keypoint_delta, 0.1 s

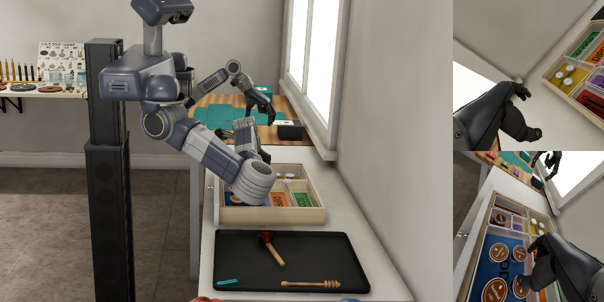R 101 644 1578, 0 100 1, 43 0 90, 33, tips 15 14 124, 15 80 125, 6 43 75, -10 40 66, -21 39 60. L 143 549 1949, 0 100 0, -97 0 24, 70, tips 15 -4 124, 24 -89 126, 6 -89 125, -10 -40 66, -21 -39 60. Base. Camera 1531, 1 33 94, 100 -2 0

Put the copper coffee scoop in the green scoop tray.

R505501464508499500490500498t500500500i500499500m500500500r501500500l501500500 L500500500496500501505500499t500500500i500500500m500500500r500500500l500500500 B500500500
